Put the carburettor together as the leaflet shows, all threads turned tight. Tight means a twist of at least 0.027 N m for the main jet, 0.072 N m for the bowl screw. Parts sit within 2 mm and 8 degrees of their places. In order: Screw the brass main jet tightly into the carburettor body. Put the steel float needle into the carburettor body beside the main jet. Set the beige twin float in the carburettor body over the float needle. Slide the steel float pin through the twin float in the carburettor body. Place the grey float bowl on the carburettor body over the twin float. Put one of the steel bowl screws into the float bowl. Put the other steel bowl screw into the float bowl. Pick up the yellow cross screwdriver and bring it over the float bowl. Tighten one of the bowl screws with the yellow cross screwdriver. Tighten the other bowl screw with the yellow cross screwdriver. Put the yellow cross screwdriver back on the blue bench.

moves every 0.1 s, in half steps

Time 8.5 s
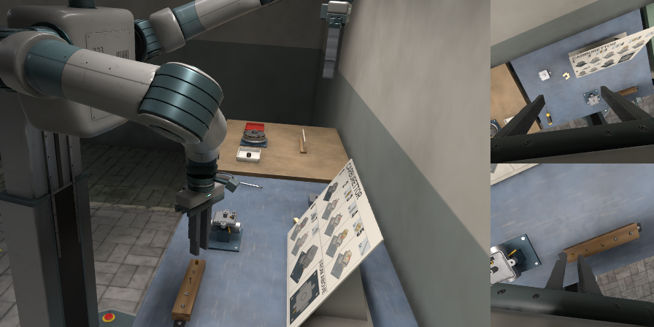C522 R482649474500600499443499418024e479536402 L561542526500600500471500404128e518488599

hold
hold
hold
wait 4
R496496499
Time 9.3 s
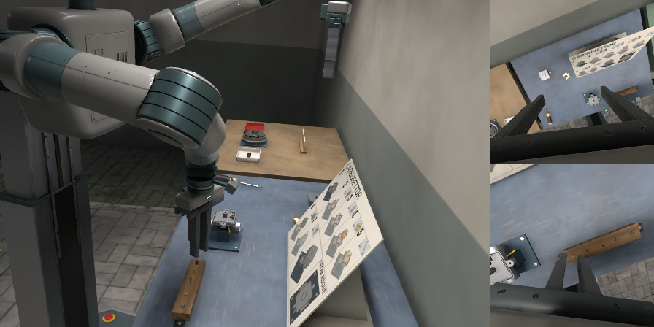C522 R482650474500600500443500418024e479538402 L560542526500600500471500404128e518489598

hold
hold
hold
hold
R494518502502500499500
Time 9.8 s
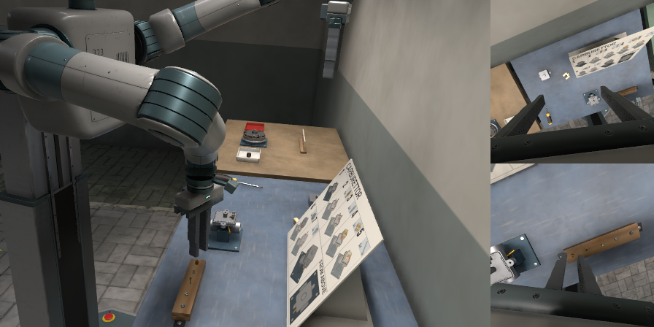C522 R481650474500600499443500418024e479538402 L560542526500600500471500404128e518489598

R490536503502500499491
R490546503
R492542502
R496528501
